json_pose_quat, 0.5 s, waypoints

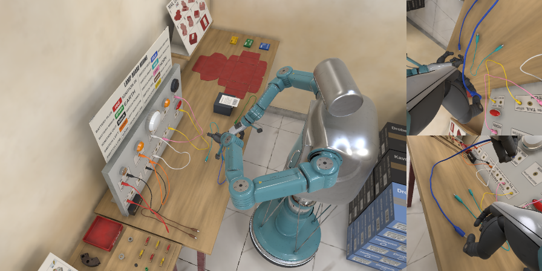R 444 -113 35, 0 0 -100, 86 51 0, 12, tips 17 28 106, 17 66 108, 7 44 74. L 554 14 199, 93 -33 -18, 36 61 71, 1, tips 18 -34 106, 19 -56 108, 6 -46 62. Base. Camera 283 930 1329, 20 -61 -77, -95 -32 0
{"right": {"position": [0.444, -0.113, 0.035], "rotation": [0.000, 0.496, 0.868, 0.000], "gripper": 0.012, "thumb": [0.017, 0.028, 0.106], "index": [0.017, 0.066, 0.108], "middle": [0.007, 0.044, 0.074]}, "left": {"position": [0.554, 0.014, 0.199], "rotation": [0.621, 0.415, 0.648, 0.147], "gripper": 0.001, "thumb": [0.018, -0.034, 0.106], "index": [0.019, -0.056, 0.108], "middle": [0.006, -0.046, 0.062]}, "base": [0.000, 0.000, 0.000]}

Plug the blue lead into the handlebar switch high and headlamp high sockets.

{"right": {"position": [0.440, -0.107, -0.007], "rotation": [0.000, 0.523, 0.852, -0.001], "middle": [0.006, 0.044, 0.073]}, "left": {"gripper": 0.000, "thumb": [0.019, -0.042, 0.102], "index": [0.021, -0.046, 0.102]}}
